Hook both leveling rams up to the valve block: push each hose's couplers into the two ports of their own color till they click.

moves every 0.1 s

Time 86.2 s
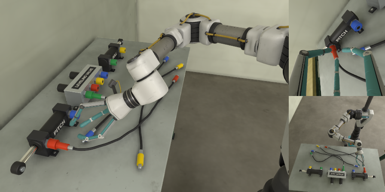C538 R448638383417555493555583508040t500474699i522513699m477513699e554581463

R513497538501471496500
R511498534501473496500
R508499529500477497500
R505500526500481498500
R503501524500483499500
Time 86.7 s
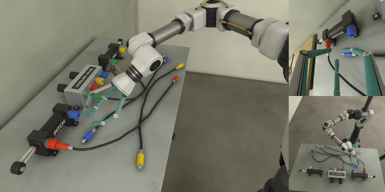C538 R454638395429560464552580530039t500474699i522513699m477513699e573572475

R504503523501483499500
R505509524501479498500e520542506
R505515525501476498500e513549501
R504521520500472498500
R501523512500471498500
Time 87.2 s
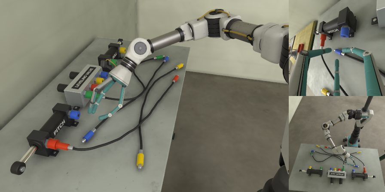C538 R456643406446563445544577546040t500474699i522513699m477513699e579585476

R499520503500475498500
R498514499501482499500
R499507497501489500500
hold
hold
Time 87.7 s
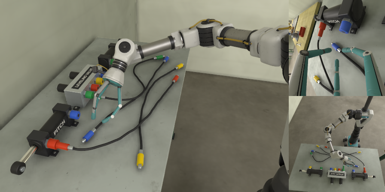C538 R457650406463564433532577556039t500474699i522513699m477513699e571592472

hold
R498501496
R496504492
R493509486
R490513481500499500500
